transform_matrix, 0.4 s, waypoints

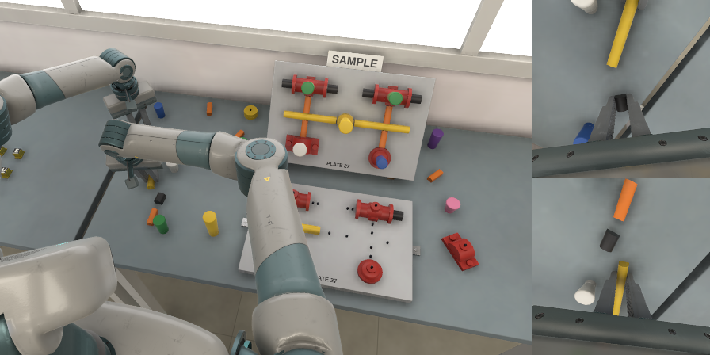R 592 240 16, 25 6 -97, -24 97 0, 17. L 744 317 13, 0 0 -100, -67 74 0, 22. Base. Camera 14 -218 964, 55 12 -83, 18 -98 -2
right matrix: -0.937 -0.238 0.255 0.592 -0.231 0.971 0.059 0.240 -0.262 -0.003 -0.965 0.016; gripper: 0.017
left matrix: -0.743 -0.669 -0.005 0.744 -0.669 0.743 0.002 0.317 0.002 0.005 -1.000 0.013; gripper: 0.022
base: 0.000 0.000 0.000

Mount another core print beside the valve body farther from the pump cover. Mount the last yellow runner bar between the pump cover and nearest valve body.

right matrix: -0.937 -0.238 0.254 0.592 -0.231 0.971 0.059 0.239 -0.261 -0.003 -0.965 0.036; gripper: 0.000
left matrix: -0.743 -0.669 -0.004 0.744 -0.669 0.743 0.002 0.318 0.002 0.004 -1.000 0.026; gripper: 0.000
